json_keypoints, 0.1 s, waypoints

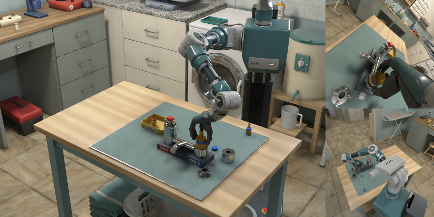R 593 -175 108, -1 1 -100, -51 -86 -1, 47, tips 15 16 124, 24 78 125, 7 79 125, -10 40 66, -21 39 59. Base. Camera 2014 59 1001, -85 -23 -47, -26 97 -1
{"arm": {"points": [594.1, -176.8, 228.0, 610.3, -146.5, 108.2, 576.2, -204.4, 107.8], "thumb": [15.0, 16.2, 124.1], "index": [23.8, 78.4, 125.3], "middle": [6.5, 78.5, 125.0], "ring": [-10.0, 39.9, 65.8], "little": [-21.1, 39.1, 59.2]}, "base": [0.0, 0.0, 0.000]}

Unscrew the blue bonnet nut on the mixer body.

{"arm": {"points": [593.9, -177.0, 227.9, 610.3, -146.6, 108.1, 576.1, -204.5, 107.7], "thumb": [15.0, 15.7, 124.0], "index": [23.8, 77.9, 125.1], "middle": [6.5, 77.5, 125.5], "ring": [-9.6, 40.1, 65.5], "little": [-21.0, 39.4, 59.2]}, "base": [-0.1, 0.0, -0.001]}
